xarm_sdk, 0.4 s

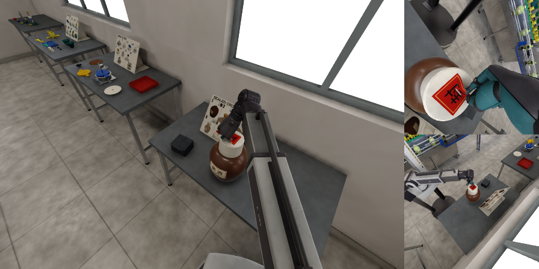R 592 322 348, 44 25 -87, -89 23 -38, 0, tips 13 42 122, 24 52 120, 4 52 123, -8 29 65, -17 31 57. Base. Head 24 47. Camera 26 205 957, 62 28 -73, 41 -91 0
arm.set_servo_cartesian([591.8, 322.2, 347.5, -156.1, 18.7, -96.6])
arm.set_gripper_position(0)
arm.move_thumb(13.1, 41.9, 121.6)
arm.move_index(23.9, 52.4, 120.5)
arm.move_middle(3.9, 51.8, 122.6)
arm.move_ring(-8.1, 28.6, 64.6)
arm.move_little(-16.6, 30.9, 56.6)
base.move(0.0, 0.0, 0.0)
head.move(24.0, 47.1)

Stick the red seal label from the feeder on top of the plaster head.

arm.set_servo_cartesian([592.3, 322.1, 347.9, -156.1, 18.7, -96.6])
arm.set_gripper_position(4)
arm.move_thumb(13.2, 40.9, 121.6)
arm.move_index(24.1, 53.7, 120.6)
arm.move_middle(3.4, 53.4, 121.8)
arm.move_ring(-9.0, 28.6, 64.6)
arm.move_little(-15.8, 30.8, 56.6)
base.move(0.0, -0.1, 0.0)
head.move(23.9, 47.0)
